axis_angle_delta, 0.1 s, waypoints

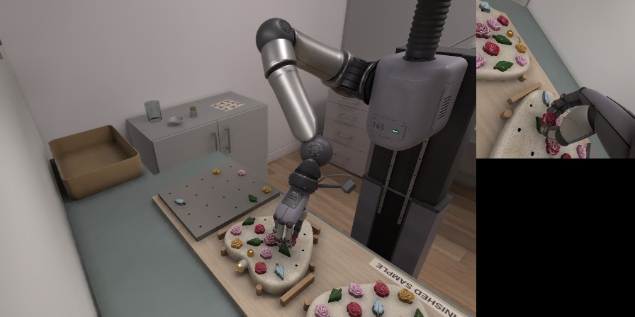R 469 9 97, 0 0 -100, 98 18 -1, 19, tips 13 23 104, 20 53 105, 5 56 105, -9 35 47. Base. Camera 808 309 569, -49 -71 -51, -81 59 -5

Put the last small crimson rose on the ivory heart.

position: 0.7 1.7 0.0; rotation: 0.05 -0.01 1.00 7.6; gripper: 0.5; thumb: 0.1 1.3 -0.4; index: -0.1 -0.5 -0.1; middle: 0.0 -0.7 -0.2; ring: 0.0 0.0 0.0
base: 0.0 0.0 0.0
